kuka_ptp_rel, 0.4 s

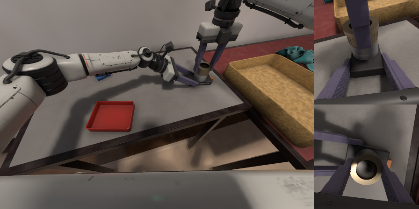R joints 103 34 -92 74 -81 98 -148, 550 -218 77, 0 0 -100, 15 -99 0, 60. L joints 85 11 -99 68 -36 32 -64, 548 -185 18, 6 -88 -47, -100 -7 0, 66. Torso joints 253. Camera 143 -1 362, 59 -1 -81, -2 -100 0

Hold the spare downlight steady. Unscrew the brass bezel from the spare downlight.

R: PTP_REL {A1 -0.41, A2 -0.03, A3 0.72, A4 -0.08, A5 -0.38, A6 0.37, A7 -14.89}
R: GRIP(74.1)
L: GRIP(52.0)
